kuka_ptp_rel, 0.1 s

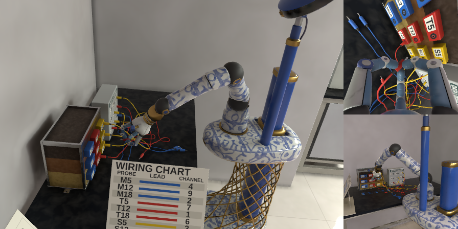R joints -60 42 -48 98 17 18 85, 652 175 170, 63 -13 -76, 21 -92 33, 11, tips 0 -15 132, 11 5 132, -12 7 132. Torso joints 569. Base. Camera 677 1334 990, -17 -85 -50, -99 15 7

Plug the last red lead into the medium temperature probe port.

PTP_REL {A1 2.39, A2 1.68, A3 1.11, A4 -2.51, A5 0.33, A6 -1.22, A7 -0.63}
GRIP(0.0)
